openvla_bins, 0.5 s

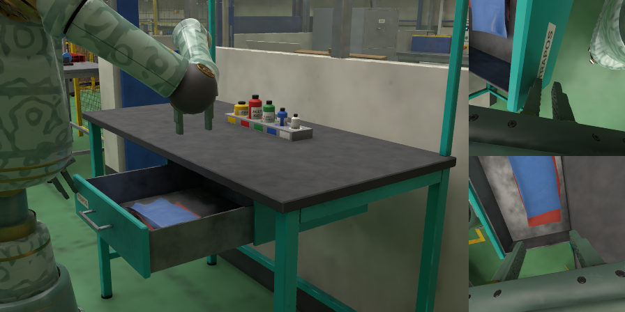R -97 -70 1231, 0 96 27, 82 -16 56, 70. L -454 98 1401, 35 81 47, -74 55 -39, 17. Base. Camera 1242, 0 -96 -26

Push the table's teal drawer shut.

128 128 128 128 128 128 163 206 114 182 161 140 83 42 128 128 128
